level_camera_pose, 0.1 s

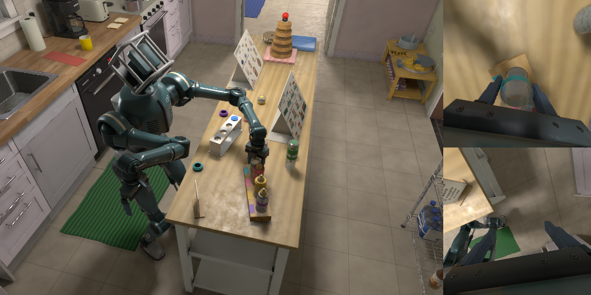R -329 1044 833, 0 100 -1, -42 -1 -91, 110. L 173 1214 1212, 0 100 0, 82 0 -57, 61. Base. Camera 1297, 0 67 74, 100 0 0
R418761458500600499458499409110 L543804553500600500582500443061 B500500500

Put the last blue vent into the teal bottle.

L543802553500600500582500443068
